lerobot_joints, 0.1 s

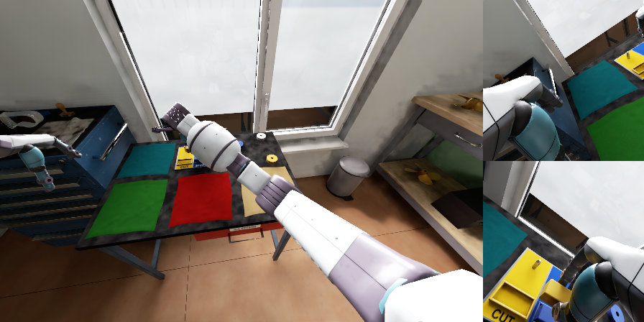R joints 76 -1 -45 75 6 -89 43, 866 120 902, -1 -7 -100, 100 -5 -1, 25, tips 22 33 153, 29 78 155, 6 78 155. L joints 40 64 2 112 59 -80 19, 659 509 1031, 0 0 -100, -100 0 0, 119, tips 21 13 152, 30 -130 154, 6 -130 154. Torso joints 465. Base. Head -10 45. Camera 204 -14 1427, 70 -12 -71, -17 -99 0
{"right_j1.pos": 75.8, "right_j2.pos": -1.2, "right_j3.pos": -44.8, "right_j4.pos": 74.5, "right_j5.pos": 6.0, "right_j6.pos": -89.3, "right_j7.pos": 43.2, "right_grip.pos": 21, "right_thumb_x.pos": 21.6, "right_thumb_y.pos": 32.9, "right_thumb_z.pos": 153.4, "right_index_x.pos": 29.4, "right_index_y.pos": 77.9, "right_index_z.pos": 154.8, "right_middle_x.pos": 5.7, "right_middle_y.pos": 77.9, "right_middle_z.pos": 155.2, "left_j1.pos": 39.6, "left_j2.pos": 64.5, "left_j3.pos": 1.6, "left_j4.pos": 112.1, "left_j5.pos": 59.2, "left_j6.pos": -80.0, "left_j7.pos": 19.4, "left_grip.pos": 100, "left_thumb_x.pos": 21.4, "left_thumb_y.pos": 13.5, "left_thumb_z.pos": 151.9, "left_index_x.pos": 29.9, "left_index_y.pos": -129.6, "left_index_z.pos": 153.6, "left_middle_x.pos": 5.8, "left_middle_y.pos": -130.1, "left_middle_z.pos": 154.5, "t1.pos": 465.0, "forward.pos": 0.0, "left.pos": 0.0, "turn_left.pos": 0.0, "pan.pos": -9.9, "tilt.pos": 45.1}

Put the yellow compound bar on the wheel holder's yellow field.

{"right_j1.pos": 79.1, "right_j2.pos": -2.2, "right_j3.pos": -51.4, "right_j4.pos": 71.6, "right_j5.pos": 9.8, "right_j6.pos": -88.1, "right_j7.pos": 47.7, "right_grip.pos": 8, "right_thumb_x.pos": 21.8, "right_thumb_y.pos": 50.0, "right_thumb_z.pos": 149.3, "right_index_x.pos": 29.2, "right_index_y.pos": 67.5, "right_index_z.pos": 151.8, "right_middle_x.pos": 5.6, "right_middle_y.pos": 70.7, "right_middle_z.pos": 152.8, "left_j1.pos": 39.5, "left_j2.pos": 64.5, "left_j3.pos": 1.7, "left_j4.pos": 112.1, "left_j5.pos": 59.2, "left_j6.pos": -79.9, "left_j7.pos": 19.4, "left_grip.pos": 100, "left_thumb_x.pos": 21.4, "left_thumb_y.pos": 13.5, "left_thumb_z.pos": 151.9, "left_index_x.pos": 29.9, "left_index_y.pos": -129.6, "left_index_z.pos": 153.6, "left_middle_x.pos": 5.8, "left_middle_y.pos": -130.1, "left_middle_z.pos": 154.5, "t1.pos": 464.6, "forward.pos": 0.0, "left.pos": 0.1, "turn_left.pos": 0.0, "pan.pos": -9.8, "tilt.pos": 45.0}
